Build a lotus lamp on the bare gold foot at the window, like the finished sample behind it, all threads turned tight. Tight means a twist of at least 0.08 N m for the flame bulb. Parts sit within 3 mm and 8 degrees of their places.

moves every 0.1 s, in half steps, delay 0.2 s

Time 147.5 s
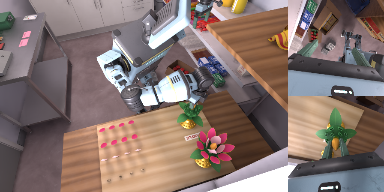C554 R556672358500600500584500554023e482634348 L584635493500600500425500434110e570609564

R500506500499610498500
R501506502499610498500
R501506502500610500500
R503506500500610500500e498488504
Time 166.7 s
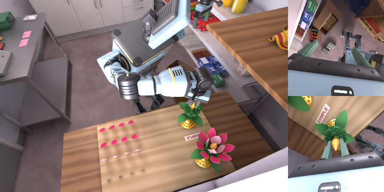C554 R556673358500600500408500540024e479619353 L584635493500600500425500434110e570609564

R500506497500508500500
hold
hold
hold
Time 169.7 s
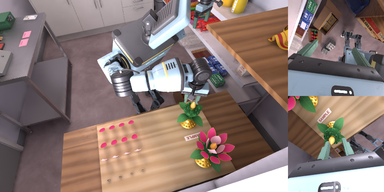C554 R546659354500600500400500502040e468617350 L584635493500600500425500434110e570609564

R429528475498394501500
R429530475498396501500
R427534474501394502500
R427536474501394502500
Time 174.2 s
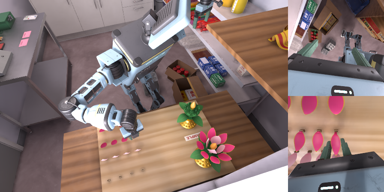C554 R474703330500600500589500546030e400653348 L584635493500600500425500434110e570609564

R555454514497578500500e550474475
R563452518500588500500e561470474 Le501500502
R566452521500594500500e565468476
R566454521497596500500e568468479
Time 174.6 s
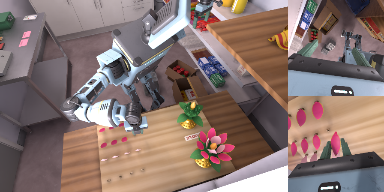C554 R484693332500600499600500501030e411648343 L584635493500600500425500434110e570608564

R566454521498598501500e573466482
R569454522498600501500e574462487
R569458522498602501500e576460493
R569458522500602500500
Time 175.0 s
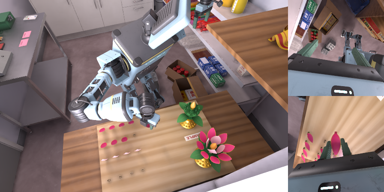C554 R499683337498600499575501433030e427640339 L584635493500600500425500434110e570609564

R567460523500600500500
R570458523500600500500
R571462525501600502500e573462511
R571464525501600502500e571456518
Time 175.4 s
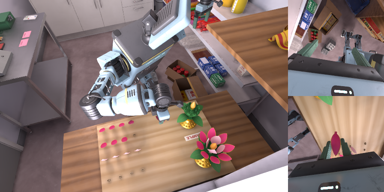C554 R514674342496600501507501400030e443632339 L584635493500600500425500434110e570609564

R570464523500602500500
R570468523500600500500
R570468523501600502500
R571470525503600500500
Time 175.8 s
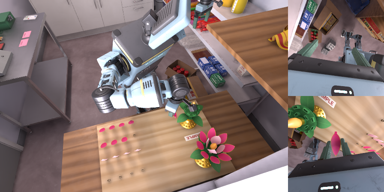C554 R530665347497600504436502424030e458624344 L584635493500600500425500434110e570609564

R573474523502602499500
R573476523502600499500e557468536
R571478525502600499500
R573484523502600499500
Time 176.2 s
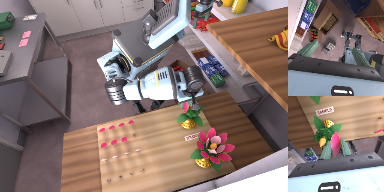C554 R546659352501600507401502489030e472618351 L584635493500600500425500434110e570609564

R572494522502600499500
R572504522500600497500
R562530519500588497500
R547558516500574497500
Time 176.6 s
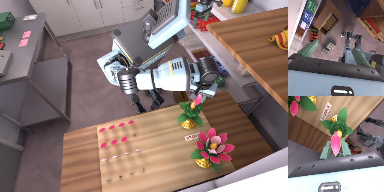C554 R562656357507600505421502562030e484614360 L584635493500600500425500434110e570609564

R525564508502552499500
R505552503502528499500
R497528500500512500500
R497510500500504500500
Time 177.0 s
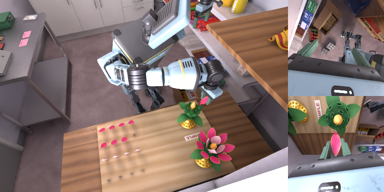C554 R571668360509600502459502591030e489617361 L584635493500600500425500434110e570609564

R498504501
hold
hold
hold
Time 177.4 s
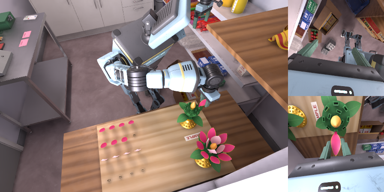C554 R570670360510600502462502593030e488617360 L584635493500600500425500434110e570609564

R500500500499500498500
R500504500495498494500
R499506498495496491500
R500508500
R504510502
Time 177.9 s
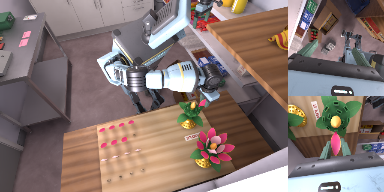C554 R570671360513599500461505592030e486617359 L584635493500600500425500434110e570609564

R504512502
R503510500
R500508500
R500508500
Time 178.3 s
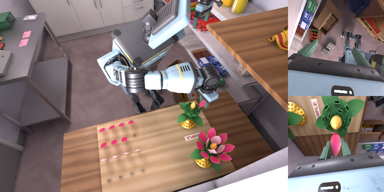C554 R571673360514599499461506592030e486617359 L584635493500600500425500434110e570609564

R499508498
R500506500
hold
hold
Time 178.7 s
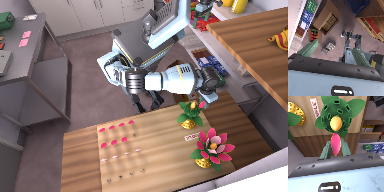C554 R571675360514599499461506592030e486618358 L584635493500600500425500434110e570609564

R500490500
R500482500e500486510
R500478500e498486510
R498480501
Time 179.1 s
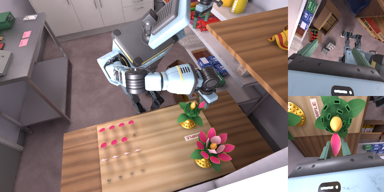C554 R571674360514599500461506592030e486617359 L584635493500600500425500434110e570609564

R500486500
hold
hold
hold
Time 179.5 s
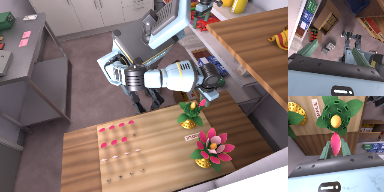C554 R571670360514599499461506592030e486616360 L584635493500600500425500434110e570609564

hold
R499502498498502501500
R497506497497506503500
R499510498497508503500
R503510500
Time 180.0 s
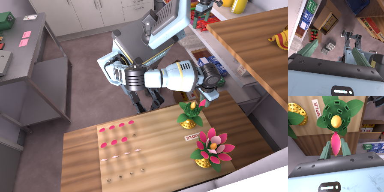C554 R570671360513599498463507593030e486615360 L584635493500600500425500434110e570609564

R504510502
R503510500
R500510500
R500510500
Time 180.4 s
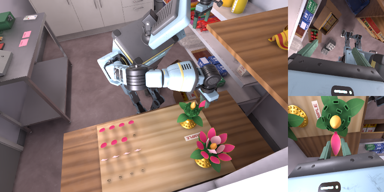C554 R571673360512599497465507593030e487616360 L584635493500600500425500434110e570609564

R500508500
R499506498
R499504498
R500504500
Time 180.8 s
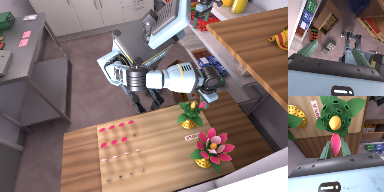C554 R571675360513599497465507593030e487617360 L584635493500600500425500434110e570609564

R500502500
hold
hold
R500490500
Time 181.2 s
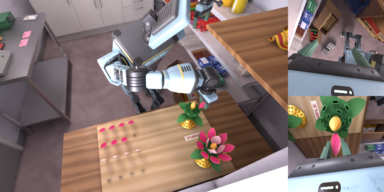C554 R571675360513599497465507593030e487617360 L584635493500600500425500434110e570609564

R500480500
R500476500
R500480500
R498488501
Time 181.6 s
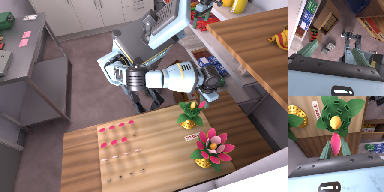C554 R571672360513599497465507593030e487616360 L584635493500600500425500434110e570609564

hold
R500500500
hold
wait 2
R499502498500502500500
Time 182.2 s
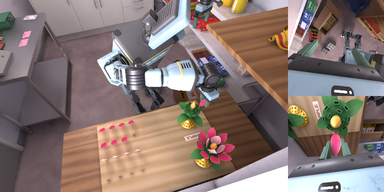C554 R571670360513599497465507593030e487615361 L584635493500600500425500434110e570609564

R497506497502504499500
R499508498
R503510500
R504510502
R501510502
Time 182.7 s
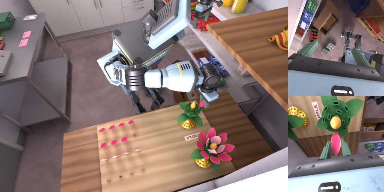C554 R571672360513599498466507594030e487616360 L584635493500600500425500434110e570609564

R498510501
R498508501
R500506500
R500504500
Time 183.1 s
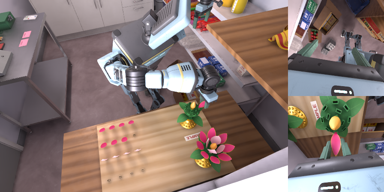C554 R571674360513599498466507594030e487616360 L584635493500600500425500434110e570609564

hold
hold
R499492498
R499482498
R500478500
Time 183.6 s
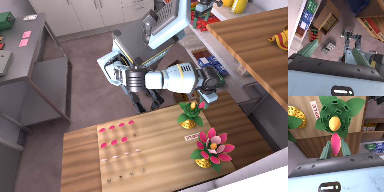C554 R571674360513599498466507594030e487616360 L584635493500600500425500434110e570609564

R500480500
R500488500
hold
hold
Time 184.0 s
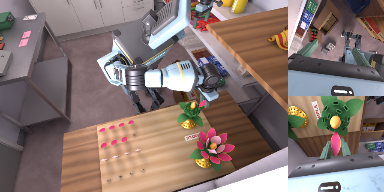C554 R570670360513599498466507594030e486615360 L584635493500600500425500434110e570609564

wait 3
R502504499501500502500
R502508499
R504510499
R506510501
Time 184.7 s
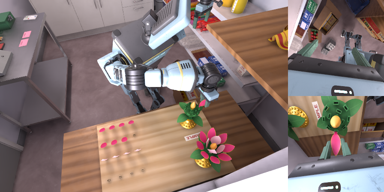C554 R571671360512599498466506594030e487616360 L584635493500600500425500434110e570609564

R503510500
R500510500
R500500500
hold
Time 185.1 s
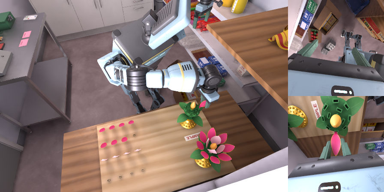C554 R571672360513599498466506594030e488617360 L584635493500600500425500434110e570609564

hold
hold
R500500500
hold
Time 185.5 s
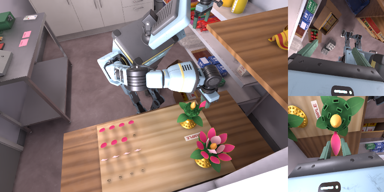C554 R571672360512599498466506594030e488617360 L584635493500600500425500434110e570609564

hold
hold
hold
hold
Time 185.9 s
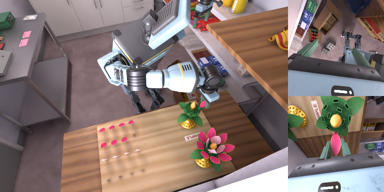C554 R571672360512599498466506594030e488617360 L584635493500600500425500434110e570609564

hold
hold
R499488498
R499478498
R497484500
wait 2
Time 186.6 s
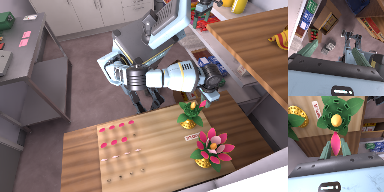C554 R571669360513599498466506594030e487616361 L584635493500600500425500434110e570609564

R502500499
hold
hold
hold
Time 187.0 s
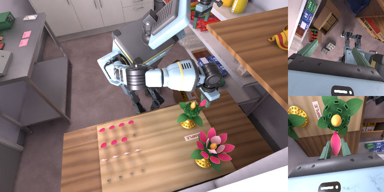C554 R571669359512599498466506594030e487616361 L584635493500600500425500434110e570609564

R500504500
R498508501500500503500
R498510501499500506500
R500510503501500504500
R503512503501500504500
